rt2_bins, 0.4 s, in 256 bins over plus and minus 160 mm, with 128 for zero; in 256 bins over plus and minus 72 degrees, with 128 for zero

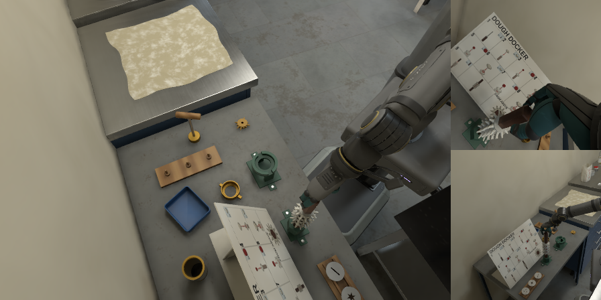R 482 -20 263, -2 -1 -100, 96 -28 -1, 22, tips 13 15 105, 13 63 106, 5 36 62. Camera 741 7 888, -29 -37 -88, -72 70 -5

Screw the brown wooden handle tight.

0 128 128 129 128 128 187 184 128 128 128 128 128 128 128 128 128
